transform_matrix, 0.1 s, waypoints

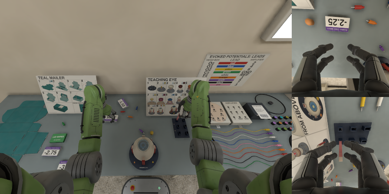R 525 -247 113, 0 12 -99, -100 -1 0, 18, tips 19 -17 146, 18 17 146, -18 17 146, -18 -17 146. L 477 247 125, 0 0 -100, 2 -100 0, 36, tips 18 26 147, 18 -26 147, -18 -26 147, -18 26 146. Base. Head 0 50. Camera 110 0 787, 64 0 -77, 0 -100 0
right matrix: 0.014 -1.000 -0.003 0.525 -0.992 -0.014 0.123 -0.247 -0.123 0.001 -0.992 0.113; gripper: 0.018; thumb: 0.019 -0.017 0.146; index: 0.018 0.017 0.146; middle: -0.018 0.017 0.146; ring: -0.018 -0.017 0.146
left matrix: 1.000 0.020 0.001 0.477 0.020 -1.000 0.005 0.247 0.001 -0.005 -1.000 0.125; gripper: 0.036; thumb: 0.018 0.026 0.147; index: 0.018 -0.026 0.147; middle: -0.018 -0.026 0.147; ring: -0.018 0.026 0.146
base: 0.000 0.000 0.000
head: 0.001 0.873

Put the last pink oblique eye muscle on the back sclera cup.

right matrix: 0.014 -1.000 0.001 0.525 -0.992 -0.013 0.123 -0.247 -0.123 -0.002 -0.992 0.113; gripper: 0.011; thumb: 0.019 -0.013 0.146; index: 0.018 0.012 0.146; middle: -0.018 0.013 0.146; ring: -0.018 -0.013 0.146
left matrix: 1.000 0.019 -0.006 0.477 0.019 -1.000 0.004 0.248 -0.006 -0.004 -1.000 0.125; gripper: 0.035; thumb: 0.018 0.025 0.147; middle: -0.018 -0.025 0.147; ring: -0.018 0.025 0.146
base: 0.001 0.000 0.000
head: -0.002 0.873
